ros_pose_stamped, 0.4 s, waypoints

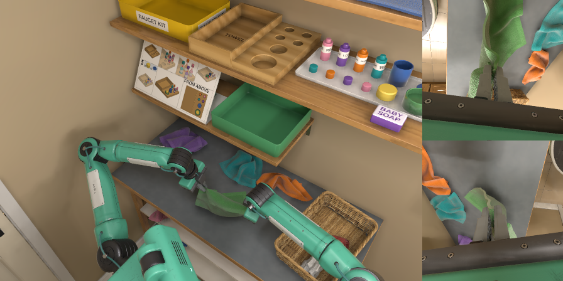R 483 -34 253, 26 24 -93, -95 -11 -29, 6. L 461 185 252, 31 -18 -93, 95 11 29, 5. Base. Camera -155 -385 1362, 54 45 -71, 61 -79 -4
right_pose: {position: {x: 0.4828, y: -0.0344, z: 0.2529}, orientation: {x: -0.743, y: 0.644, z: -0.021, w: 0.180}}
right_gripper: {position: 0.0057}
left_pose: {position: {x: 0.4608, y: 0.1847, z: 0.2519}, orientation: {x: 0.667, y: 0.722, z: 0.039, w: 0.179}}
left_gripper: {position: 0.0055}
base: {forward: 0.0000, left: 0.0000, turn_left: 0.000}

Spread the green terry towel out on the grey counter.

right_pose: {position: {x: 0.4548, y: -0.0298, z: 0.3101}, orientation: {x: -0.724, y: 0.657, z: -0.053, w: 0.204}}
right_gripper: {position: 0.0044}
left_pose: {position: {x: 0.4458, y: 0.1899, z: 0.3087}, orientation: {x: 0.687, y: 0.694, z: 0.059, w: 0.206}}
left_gripper: {position: 0.0049}
